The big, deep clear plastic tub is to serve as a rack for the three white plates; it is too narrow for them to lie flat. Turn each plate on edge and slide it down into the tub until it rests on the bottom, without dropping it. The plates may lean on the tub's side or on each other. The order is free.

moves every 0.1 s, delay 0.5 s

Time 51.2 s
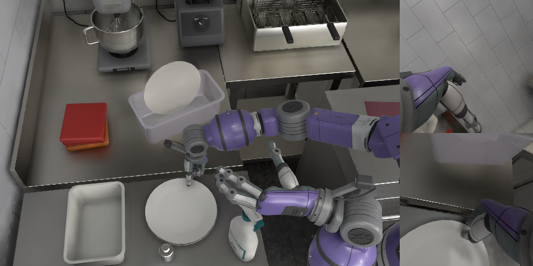C553 R491794424485584448523554581000t515540624i516558625m506543573r490540565e566724433 L521654353444495583582508556096t515512623i521394624m504394625r487393622e570732311

R499497499t501513495i502485494r500500499
R500496499
R500496500t501513495i503482493m500500498r500500498
R500496499t502514495
R500495499t502515494i504481492r500501499
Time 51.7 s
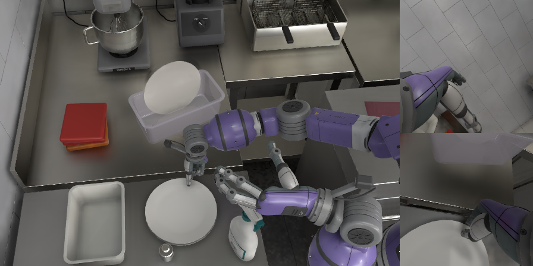C553 R491794424485584448523555581000t515542624i516558625m507544570r490541562e566724433 L521654353444495583582508556096t515512623i521394624m504394625r487393622e570732311

R500493499t502516493i504480491m500500499r500501499
R500491500
R500490499t500518492i500478490m500501499
R500490499i499477489r500500499
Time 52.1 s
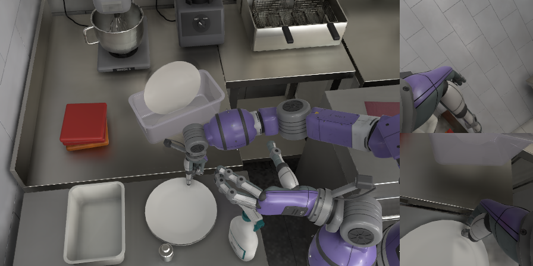C553 R490793423485584448523555581000t515543623i516558625m507544569r490541561e566723434 L521654353444495583582508556096t515512623i521394624m504394625r487393622e570732311

R500491499t500519491i499476488m500500499
R500493499
Rt504521490i505474488m500500499r500500499
hold
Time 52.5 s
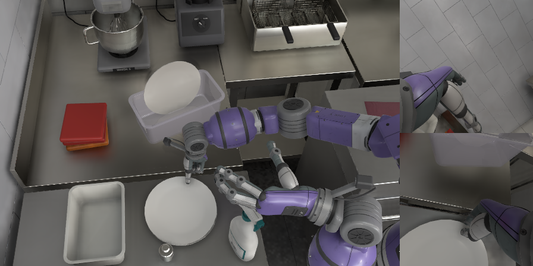C553 R490790423485584448523555581000t518544623i522557625m507544567r490542559e566722434 L521654353444495583582508556096t515512623i521394624m504394625r487393622e570732311

R500499500t504523489i505473486m500501498r500501499
Rt504524488i506472485
R500498500501500500500
R501491502502500500500t504526486i506470484m500500499r500500499
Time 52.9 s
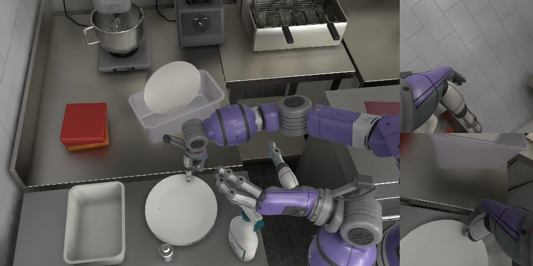C553 R490787423485584448523555581000t515544623i517557625m507544566r490542558e567721436 L521654353444495583582508556096t515512623i521394624m504394625r487393622e570732311

R502481505504500499500
R503470508506500498500e499484507
R503462508509499498500e498480507
R501456502512497498500
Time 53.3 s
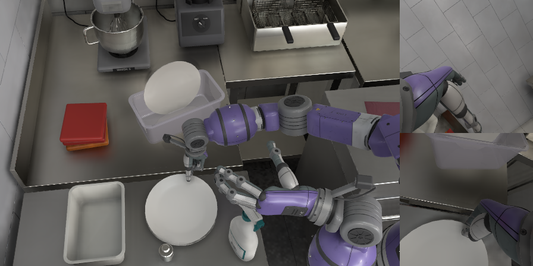C553 R490786423485584447523555581000t515544623i516557625m507545564r490543557e567721436 L521654353444495583582508556096t515512623i521394624m504394625r487393622e570732311

R500456495516496498500
R497459485519494499500
R495465478520492500500
R493471471520489502500
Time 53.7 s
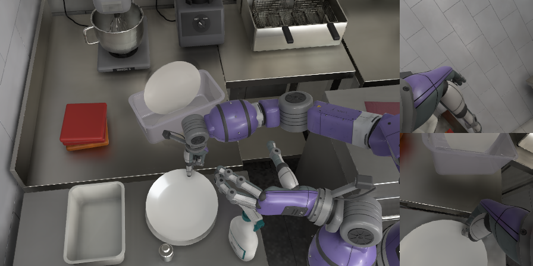C553 R491779425486587452523550583000t515544623i516556625m507545563r490543556e567718438 L521654353444495583582508556096t515512623i521394624m504394625r487393622e570732311

R493477469520489503500t504527486i505473485
R492482466520489504500
R492485464519490505500e484494474
R493489463519491506500e485491472
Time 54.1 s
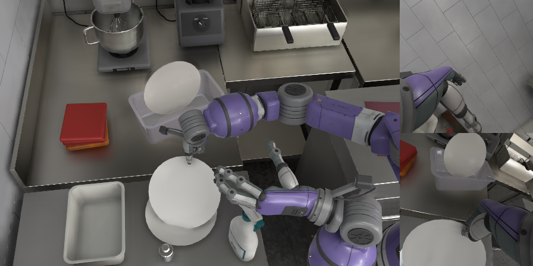C553 R491762424490595471520530593000t516544623i516555625m507545563r490543556e563710437 L521654353444495583582508556096t515512623i521394624m504394625r487393622e570732311

R493492462519491506500e485486469
R492494462519491507500e485485465
R492499465518492508500e487488464
R494501471514494507500e491493470
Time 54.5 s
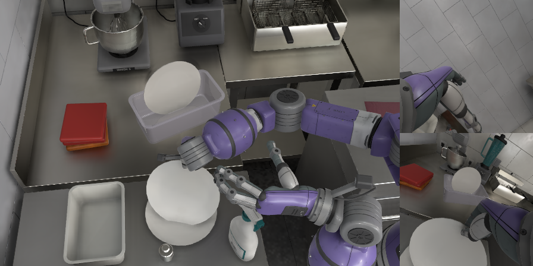C553 R488751412488599499504502600000t517543623i517555624m507545563r490543556e556707427 L521654353444495583582508556096t515512623i521394624m504394625r487393622e570732311

R496502479510495505500e494497477
R498502489506497503500e497499487
hold
hold
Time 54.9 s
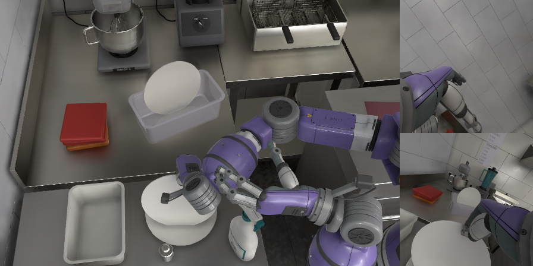C553 R484747397477594525492473596000t517544623i517555624m507545563r490543556e550702414 L521654353444495583582508556096t515512623i521394624m504394625r487393622e570732311

hold
R500507502t504524488i504476488
R500511503t503520491i503480491m500500499
R500514503t503516494i503483493
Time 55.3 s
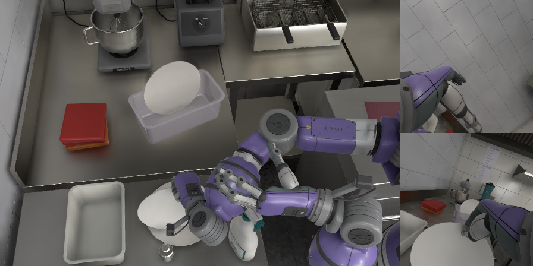C553 R482746389468587538488457589000t516544623i517555624m507545563r490543556e547700404 L521654353444495583582508556096t515512623i521394624m504394625r487393622e570732311

R500515503t502511496i502484494
R500513502t501505498i501483493
Rt499501500i499481493
Rt500499500i501482493
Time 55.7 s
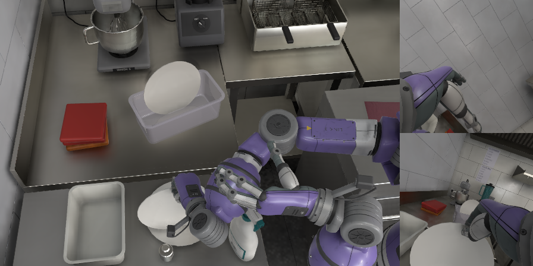C553 R482746389467586538489456589000t516545623i517556625m507545563r490543556e547700404 L521654353444495583582508556096t515512623i521394624m504394625r487393622e570732311

Ri501484495
Rt500503499i503481493
Rt500506498i503480492
R501503502t500507497
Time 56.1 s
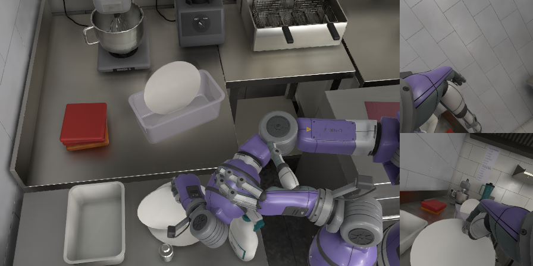C553 R482749389467586539489456589000t518550621i517561626m507545562r490543556e547701404 L521654353444495583582508556096t515512623i521394624m504394625r487393622e570732311

R501495505i503482493
R501484509
R501469513499500499500t500510496i503483493e502476515
R501457515t500513495i503485494e503464517
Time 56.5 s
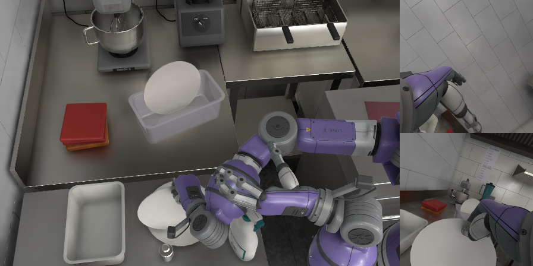C553 R482749389467586538488456589000t517546622i516559625m507545562r490543556e547702404 L521654353444495583582508556096t515512623i521394624m504394625r487393622e570732311

R501453517499499500500e505464518
R501455520e508468520
R501456528500498500500e512468525
R501462536500497499500e516474532
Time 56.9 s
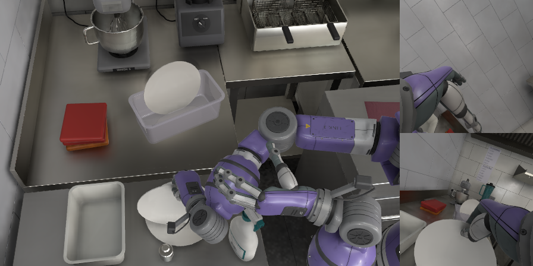C553 R482745391468587538488457589000t517542623i516555625m507545562r490543556e547700406 L520654353444495583582508556096t515512623i521394624m504394625r487393622e570732311

R502470546499496499500e521483540
R502478555499495500500e526490545
R502485561500494500500e531495547
R502491562500494500500e533500544
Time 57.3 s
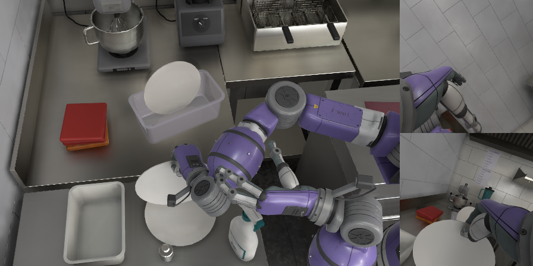C553 R482726399467587536486458590000t517542624i517555625m507545562r490543556e550686414 L521653353444495583582508556096t515512623i521394624m504394625r487393622e570732311

R502494563499494500500e533504540
R503495563499495500500e534506536
R503497565500496500500e531508530
R502499564500496500500e531509526
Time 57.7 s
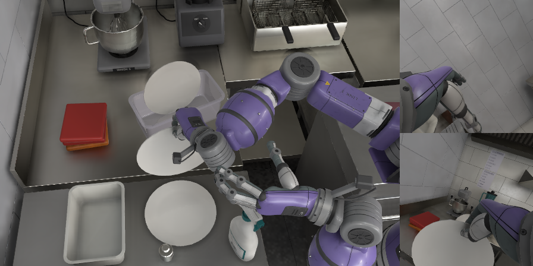C553 R483715420465588533480459589000t517542624i517555625m507545562r490543556e558678430 L521653353444495583582508556096t515512623i521394624m504394625r487393622e570732311

R502500563500496500500e526510521
R502500563500497501500e524509517
R502501560500497501500e519508513
R502500553e515506509
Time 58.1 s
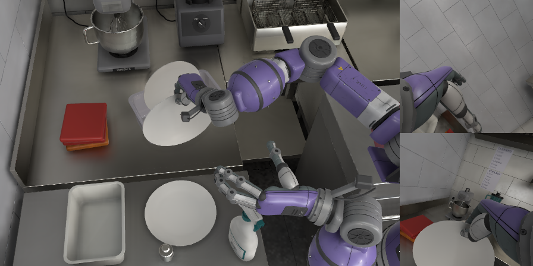C553 R484713447463588529473460587000t517542624i517555625m507545562r490543556e572679448 L521654353444495583582508556096t515512623i521394624m504394625r487393622e570732311

R502500541500498500500e507503505
R500498525
R500497512
hold
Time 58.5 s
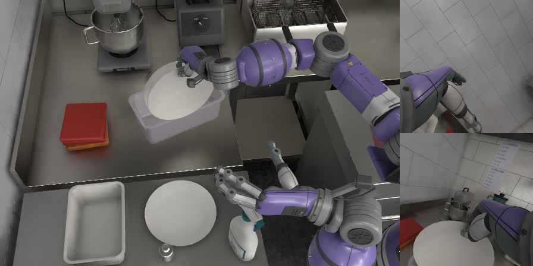C553 R485713474462588527468460586000t517542624i517555625m507545562r490543556e584683457 L521654353444495583582508556096t515512623i521394624m504394625r487393622e570732311

R500499499
hold
hold
hold
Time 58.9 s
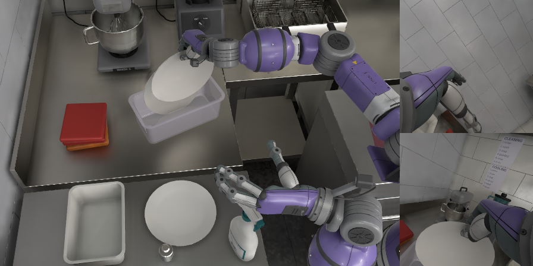C553 R485714490462589526466460585000t516542624i517555625m507545562r490543556e588684459 L521653353444495583582508556096t515512623i521394624m504394625r487393622e570732311

hold
R500499498
hold
hold
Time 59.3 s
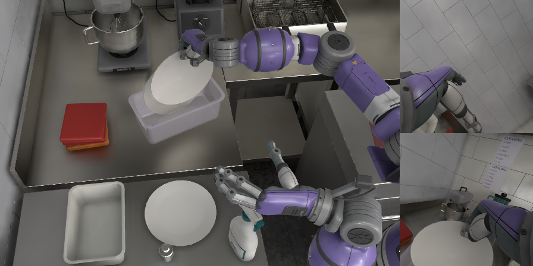C553 R485714490461589526466460585000t516542624i517555625m507545562r490543556e588685459 L521654353444495583582508556096t515512623i521394624m504394625r487393622e570732311

hold
R500508501
R499519503
R499530505
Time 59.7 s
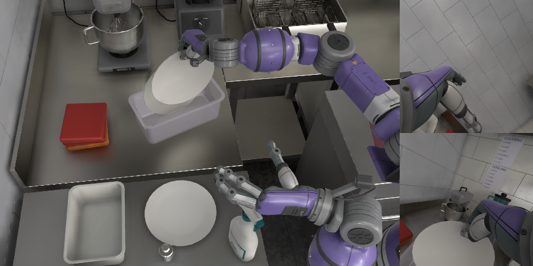C553 R485714490461589526466460585000t516542624i517555625m507545562r490543556e588685459 L521654353444495583582508556096t515512623i521394624m504394625r487393622e570732311

R498534504
R499535503
R500531500
R502530497
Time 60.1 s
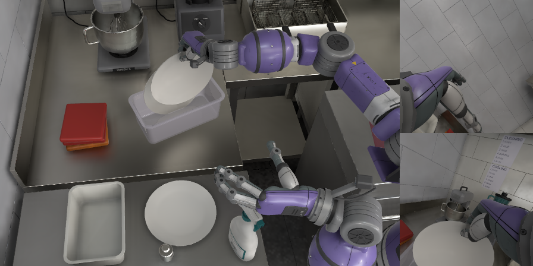C553 R485717490461589526466460585000t516542624i517555625m507545562r490543556e588685459 L521654353444495583582508556096t515512623i521394624m504394625r487393622e570732311

R503526495
R503523496
R503519497
R502514497e498500499
